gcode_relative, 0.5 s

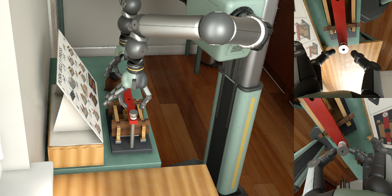R 431 -82 194, 1 1 -100, 75 -66 0, 26, tips 0 -23 144, 23 77 145, 0 21 147, -23 78 145. L 500 161 218, 0 0 -100, -89 45 0, 41, tips 0 30 145, 23 -101 131, 0 -28 147, -23 -102 129. Base. Camera 1033 1304 1078, -38 -74 -55, -91 42 6

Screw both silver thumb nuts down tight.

T1 G91 G1 X-2.4 Y3.1 Z4.5 A-5.1 B-1.0 C0.1 S11.2
T1 M100 (thumb) 0.0 -4.6 1.8
T1 M100 (middle) 0.0 5.8 2.1
T1 M100 (ring) 0.0 0.1 0.1
T2 G91 G1 X0.0 Y0.9 Z-0.1
